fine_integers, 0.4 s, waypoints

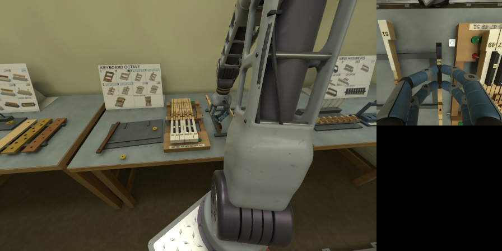R 627 -290 119, 0 -1 -100, 49 87 -1, 3, tips 18 -9 145, 18 10 146, -18 10 146, -18 -9 146. Base. Head -35 43. Camera 289 142 542, 60 -42 -68, -58 -82 0
62731,-28956,11864,7894,30396,-147,268,1837,-852,14533,1842,1016,14605,-1842,1002,14619,-1842,-872,14585,0,0,0,-6139,7424

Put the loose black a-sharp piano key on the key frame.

69347,-21554,15390,8047,30441,-99,0,1836,1525,13053,1842,-2622,12178,-1842,-2725,12077,-1842,2625,12182,-1,1,1,-6137,7425
